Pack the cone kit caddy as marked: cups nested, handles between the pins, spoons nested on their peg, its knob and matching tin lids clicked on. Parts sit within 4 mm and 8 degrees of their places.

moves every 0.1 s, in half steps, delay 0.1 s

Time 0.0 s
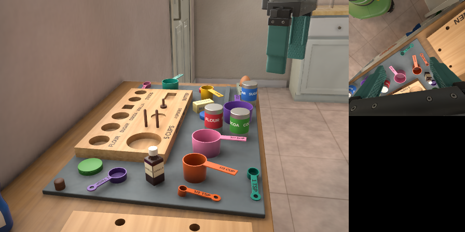C525 R544539380500600500441500419094e617488341

hold
B502499502
B507497509
B515494518
B522491526
B528489533
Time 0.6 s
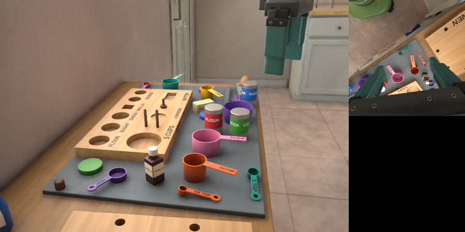C525 R541539377500600500446500416094e615488342

B533487540
B537486545
B540485547
R500500500 B541484549
B541484550
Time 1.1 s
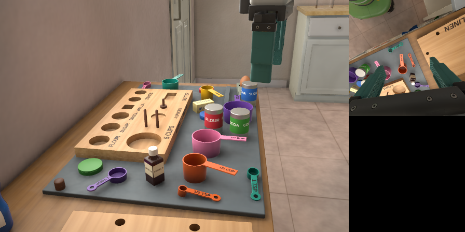C525 R531539367500600500463500407094e611488347

B540485548
B537486544
B533487539
B527489533
B521491526
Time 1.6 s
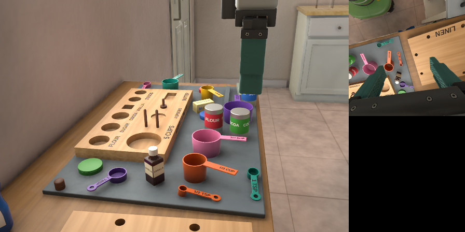C525 R524539359500600500476500403094e606488350

B515494518
B508497509
hold
hold
hold
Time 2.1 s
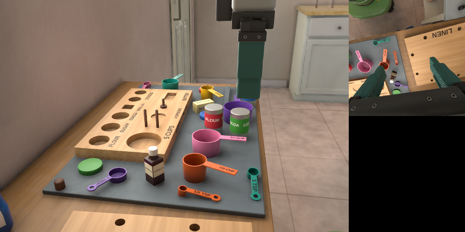C525 R523539356500600500480500402094e605488350

R500500503500502500474
R505502521500506500500
R509506542500514500500
R512516568500522500500
R516528587500530500500
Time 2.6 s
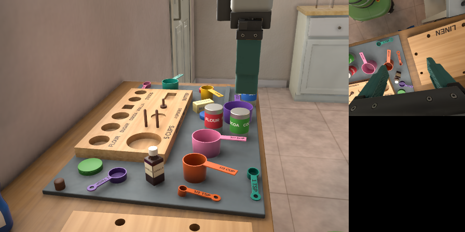C525 R525542367500600500468500405069e605490351

R517536597500534500500e496520501
R519540599500534500500e489520500
R519540599501534499500
R519542599501532499500
R517544597500532500500
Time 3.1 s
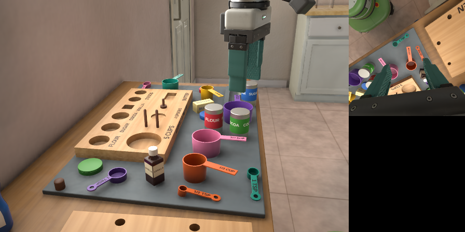C525 R529551391500600500443500418068e601497351

R517546597500532500500
R516546596503532500500
R517548594503532500500
R519550593500532500500
R517552592500532500500
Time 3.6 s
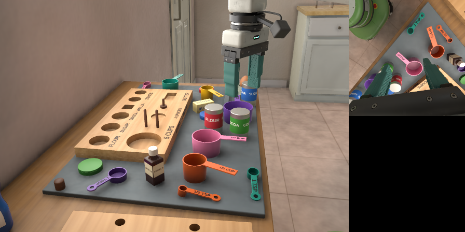C525 R534565416500600500421500439068e586509352

R516556590500532500500
R517556589500530500500
R517558586500528500500
R514556580500526500500
R512544562501522499500
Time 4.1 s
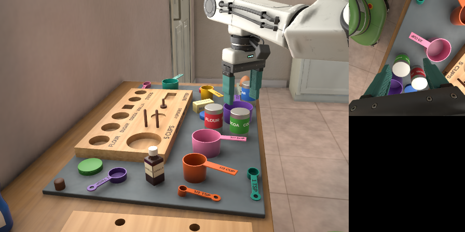C525 R538580439500600499407500462068e564525360

R508528541501514499500
R503514520500508500500
hold
hold
hold
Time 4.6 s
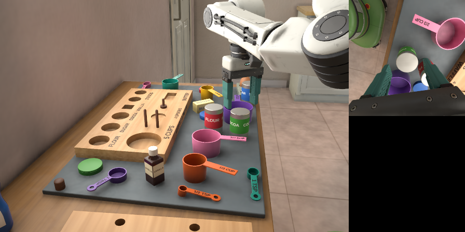C525 R539584444500600500405500469068e559529364

hold
R500512500
R500526500501500501500
R500534500
R501534501
R501532501
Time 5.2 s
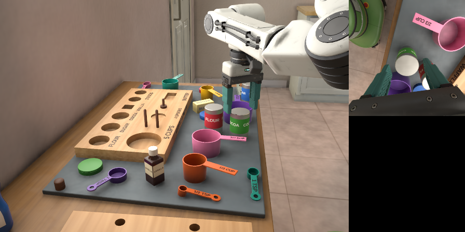C525 R539589444500600500405500469068e561530364

R500526500e510508504
R500514500
hold
hold
R500498500500500500480
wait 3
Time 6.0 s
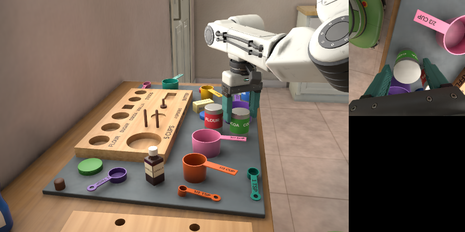C525 R539594445500600500405500469068e562531365

hold
hold
hold
hold
R500496500
R499478501
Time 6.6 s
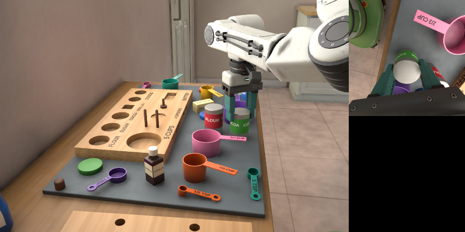C525 R539594445500600500405500469051e562531364

R496454501
R489428503500504500500
R482408505500506500500e443472501
R468406510500512500500e400436500
R451420516500518500500e383420506
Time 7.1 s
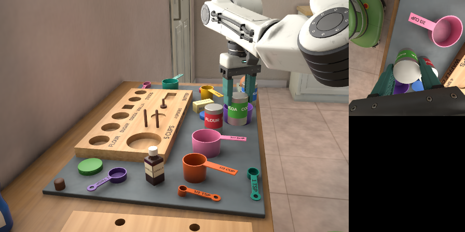C525 R536577445500600500404500472051e549523364

R424448524500526500500e397438520
R407474530500532500500e416460530
R397486531500534500500
R394492531500536500500
R396500533500536500500
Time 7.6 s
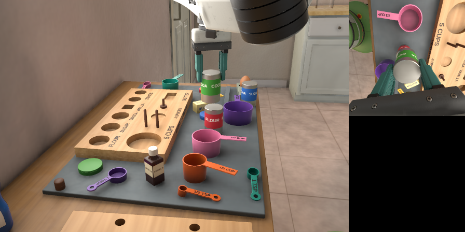C525 R514567452500600500400500498051e526511372

R397510531501536501500
R397516531501534501500
R396520530501534501500
R396524530499534501500
R399528530499536501500e458506554
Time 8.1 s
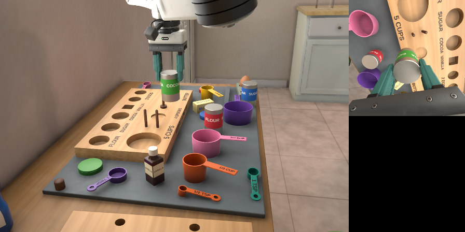C525 R487570461501600501405501530051e512508385

R400530529500536503500e461508557
R400534529501534501500e463504559
R404536527501532501500e463502561
R411536526500530503500e467506563
R431530520500524503500e475504551
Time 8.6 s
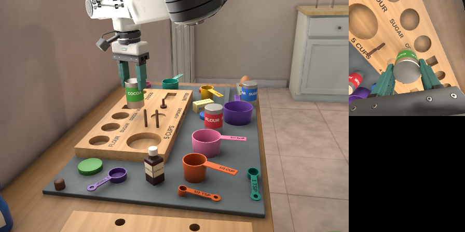C525 R458580470501600500420500561051e502509401

R455522512499516501500
R477512503
hold
hold
hold
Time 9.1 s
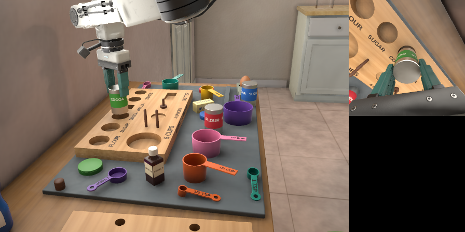C525 R452583472500600500425500566051e500510406

R500500500
R500502500
R500510500
R500520500
R500524500
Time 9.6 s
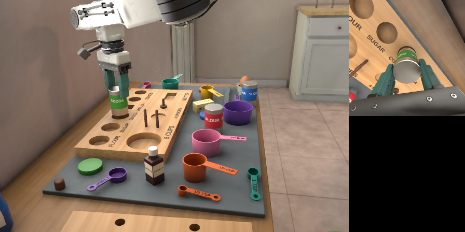C525 R452585472500600500425500566051e500511407

R500522500
R501524499
R501526499500500500508
R500516500
hold
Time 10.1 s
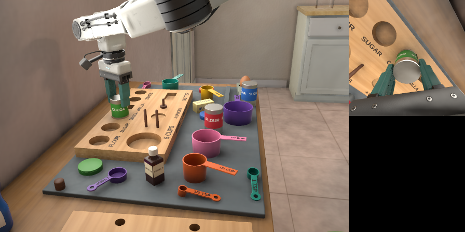C525 R452591472500600500425500566059e501514408

hold
hold
hold
R500478500
R503454500500500500489
R509432503500502500500e494462480
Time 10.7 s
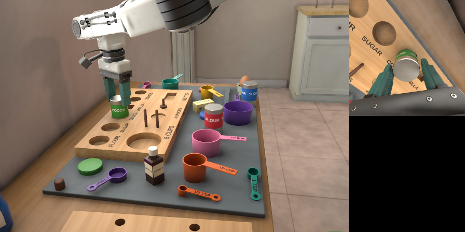C525 R452587472500600500425500566059e501512407

R521426507500504500500
R553450518500510500500
R584486528501516499500
R598508534500518500500
R601516534500518500500e507512496
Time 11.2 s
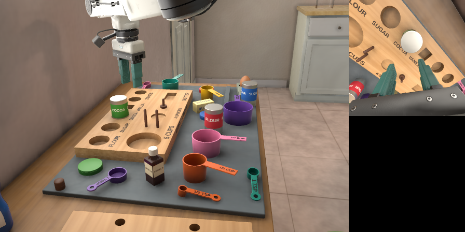C525 R470578478499600500433499575048e502509402

R600520535499518499500
R598522534500520497500
R598524534501520499500
R597528532500518500500
R597534532500518500500
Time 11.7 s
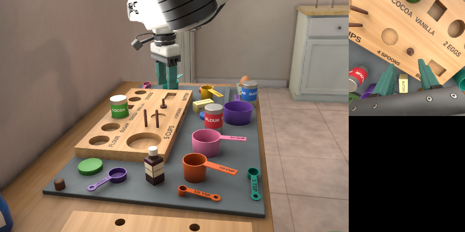C525 R494584486500600500446500584048e503515404

R594538532500518500500
R590540531500516500500e501530534
R581540528499514499500e499528535
R563534522499512499500
R543524513500508500500
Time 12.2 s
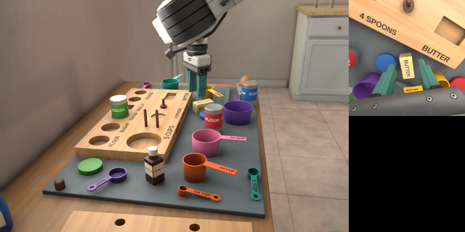C525 R517595493500600500459500591048e503523412

R521512507
hold
hold
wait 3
R499498499
hold
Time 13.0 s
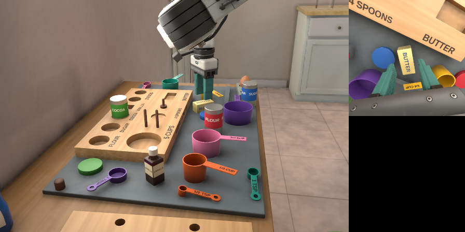C525 R519596494500600500459500591048e504524413

hold
hold
R500518500
R500536500
R500542500
R500534500501502499500
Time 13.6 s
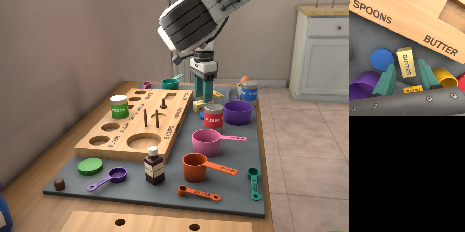C525 R518602494500600500459500591048e505526414

R500520500
R501508499500500500500
hold
R500498500500500500482
hold
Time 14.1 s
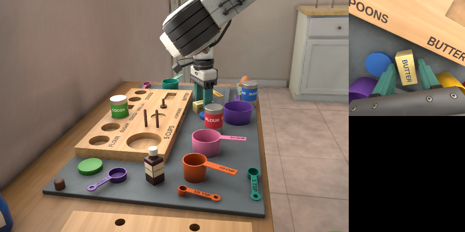C525 R518605494500600500460500592048e506527414

hold
hold
hold
hold
R500496500
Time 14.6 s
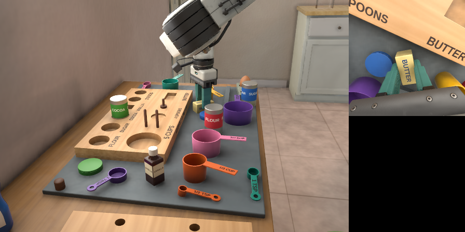C525 R518604494500600500460500592032e506527414

R499476501500496500500
R493454504500492500500
R480442512500482500500
R468442519500470500500
R464456523500464500500
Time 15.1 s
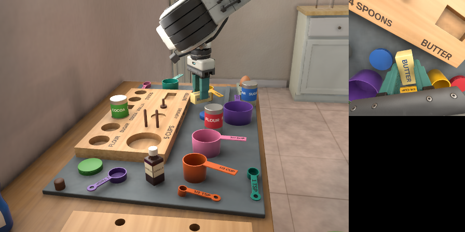C525 R514593496500600500448500586032e504524414

R462476525500460500500
R459488525500460500500
R459492525500460500500
R459494525500460500500
R459498525500460500500
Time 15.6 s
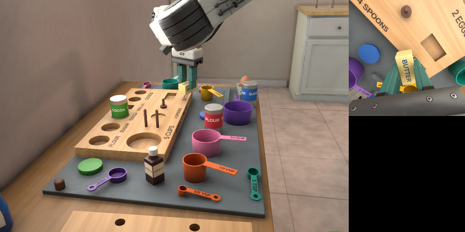C525 R503589503501600500419500558032e503526420

R459502525500460500500
R459506525499460501500
R461510523499462501500
R462514522501464501500e498506525
R469514517501470501500
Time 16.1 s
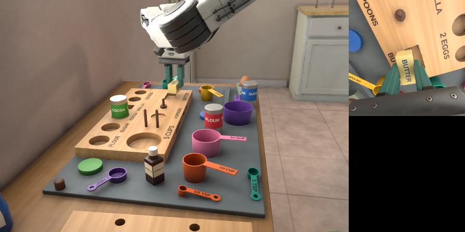C525 R493592509500600500404500529032e503529427

R479510513500480500500
R492506506500490500500
R499502501
hold
hold
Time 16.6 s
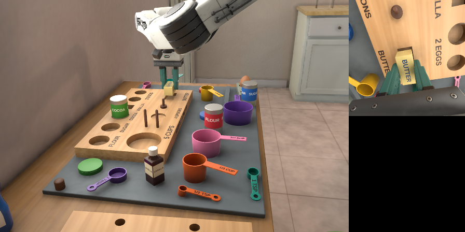C525 R490593511500600500402500520032e503529429

hold
R499508499
R499518499
R500520497
R501518499
R500518500
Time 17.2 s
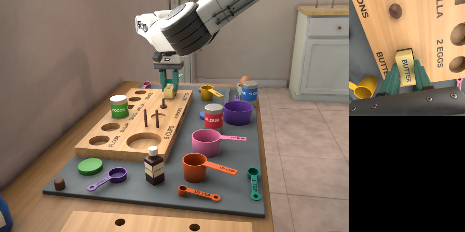C525 R490597511500600500402500520032e504531429

R500516500500502500508
R500510500
hold
hold
hold
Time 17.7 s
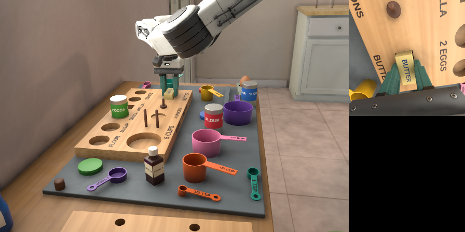C525 R490600511500600500402500521040e505532429

hold
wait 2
R500478500
R504456501500500500519
R526444511
R553446520500498503500
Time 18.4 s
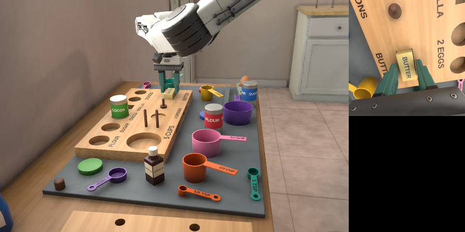C525 R491594511500600500402500521040e503530429

R577460530e495494523
R591474535500500503500
R600484538
R601488539
R600490538501500501500
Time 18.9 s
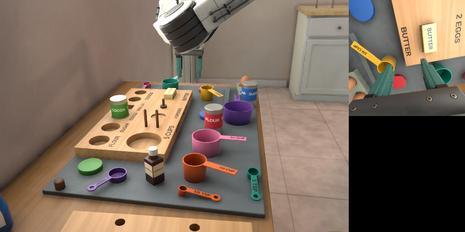C525 R516585520498600500402498520059e504532439

R600492538500500503500
R601496539500500503500
R601500539e520516569
R600504538501500501500e514500575
R598508539e511492580
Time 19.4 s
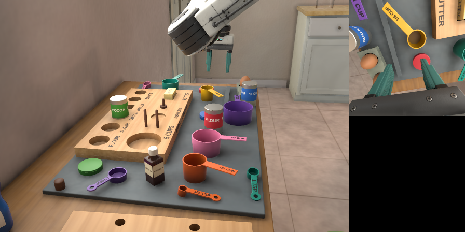C525 R543585530495600501402495520059e508535456

R595512537501500501500e523502577
R590516534500500503500e535514570
R570514526e533514552
R547512518
R523506508
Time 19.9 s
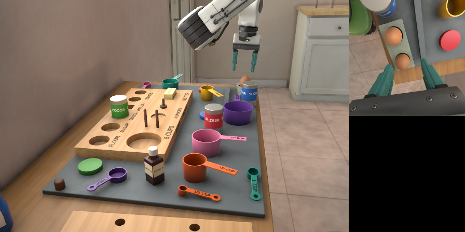C525 R563588538494600501402494520059e516537473

R509502503
hold
hold
R497508503497500494500
R494520506494500489500
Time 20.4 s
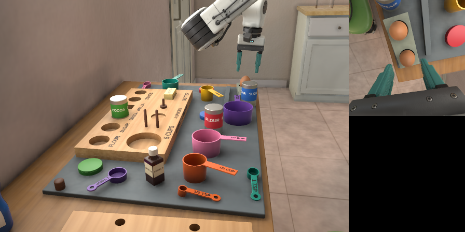C525 R564589539495600500402495520059e516538473

R494536503494500489500
R497548500
R500550497500500497500
R501544499
R500526500
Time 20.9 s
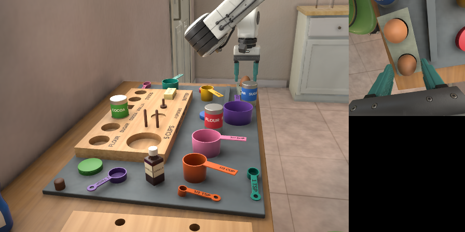C525 R563601539501600498402501520059e519542470

R500508500
hold
R500500500499500501481
R500500500
R500498500500500500500
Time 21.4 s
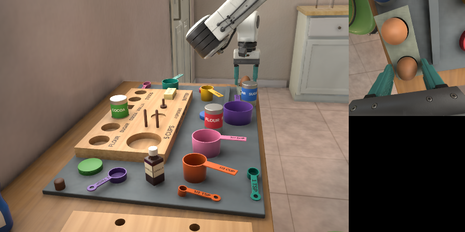C525 R563602539500600497402501520050e519542470

hold
R500500500
hold
R500496500
R500478500
R499454499e485482507
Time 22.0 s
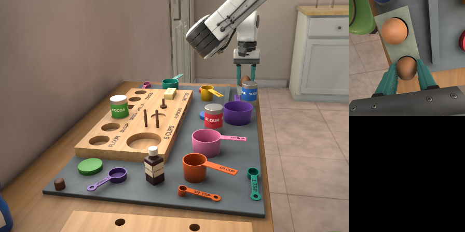C525 R563600539501600497402501520041e519542470

R486434497e475472506
R469426495
R436444491
R408470486
R392486482500500500500
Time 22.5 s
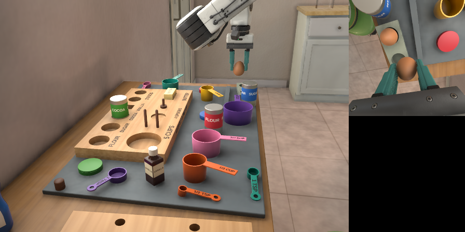C525 R547586537501600498402501520041e511535466

R389490482
R389494482e468472450
R391496483501500501500e471472452
R392496482e477476455
R392498482e481478462
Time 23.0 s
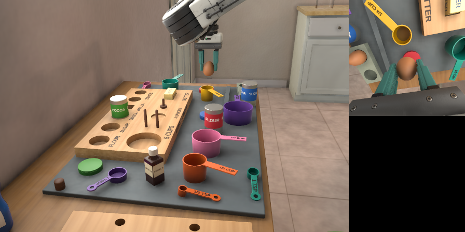C525 R521585533500600498402501520041e503529453

R391500483e482478466
R391502483501500501500e485480472
R392504482e488482478
R391508483e490482485
R391514483501500501500e491484492
